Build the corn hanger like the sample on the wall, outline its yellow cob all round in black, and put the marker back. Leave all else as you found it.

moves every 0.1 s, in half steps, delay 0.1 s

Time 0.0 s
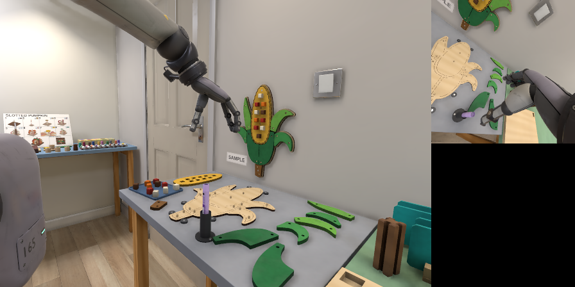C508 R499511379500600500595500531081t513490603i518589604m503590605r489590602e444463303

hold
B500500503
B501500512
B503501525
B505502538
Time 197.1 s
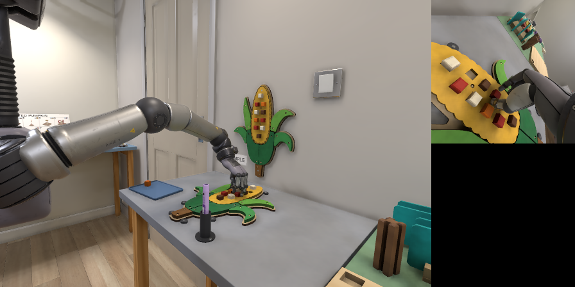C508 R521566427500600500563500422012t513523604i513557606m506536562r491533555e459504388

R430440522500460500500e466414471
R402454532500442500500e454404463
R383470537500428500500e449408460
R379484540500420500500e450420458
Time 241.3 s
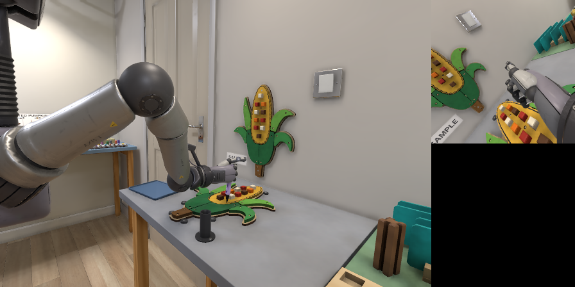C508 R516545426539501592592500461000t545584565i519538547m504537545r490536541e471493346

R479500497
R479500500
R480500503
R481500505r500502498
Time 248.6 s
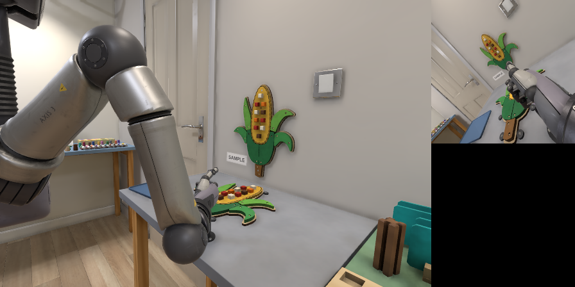C508 R487545381448492585586493551000t545584565i519538547m504537545r490535541e463484334

hold
hold
Rt501500500i500501500m500501500r500500501
Rt502500501i500501517m500500518r501498518
Rt506498502i500516535m500515539r500511538
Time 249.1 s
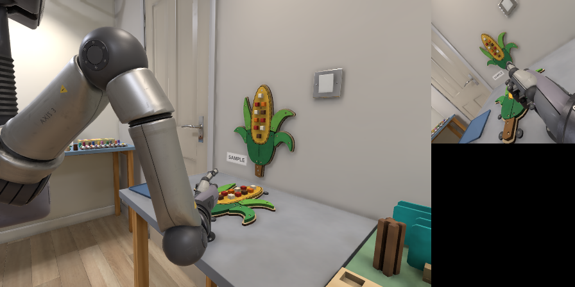C508 R487545381449492585586493551000t545584565i519538548m504536545r490535541e463485334

Ri500528536m500534543r499529541
Rt506497501m500534529r498529529
Ri501514507m500521510
Ri501508502m500508502r500510504
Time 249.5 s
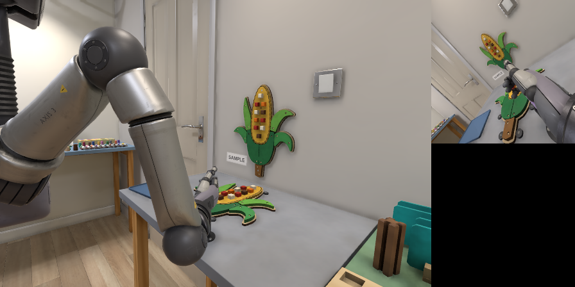C508 R487545381449492585586493551000t551582567i519560586m504562591r489556585e463485334

hold
hold
Ri500501500m500501500
hold
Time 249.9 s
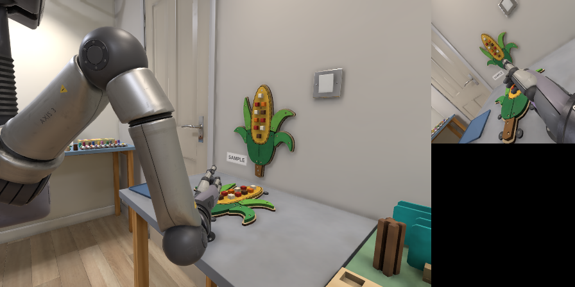C508 R487545381449492585586493551000t554580567i520567588m504570593r489565589e463485334

hold
hold
hold
R506500497
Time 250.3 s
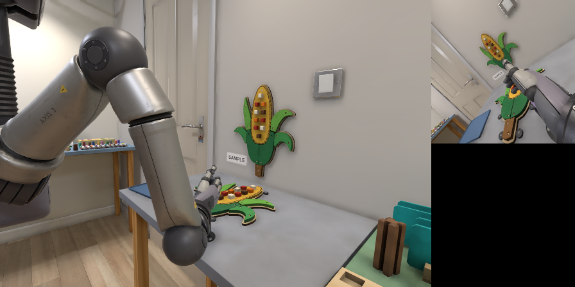C508 R487545381449492585586493551000t554580567i520568588m504571593r489566589e463485334

R519500490
R538498478
R554494469
R562478459
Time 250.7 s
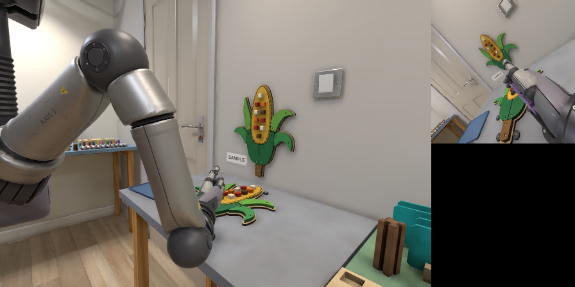C508 R490545380448492585586493551000t554580567i520568588m504571593r489566589e464486333

R556454454
R543434453
R524422458
R511428467
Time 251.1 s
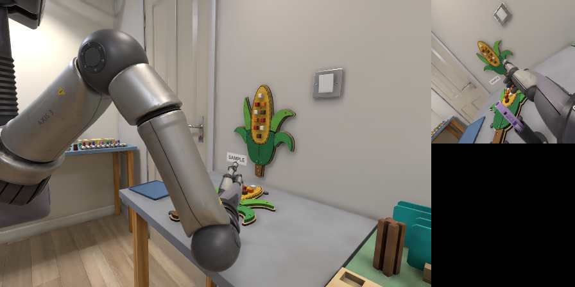C508 R500540372448492585586493551000t554580567i520568588m504571593r489566589e463485331

R505440475
R503460483
R502478492
hold
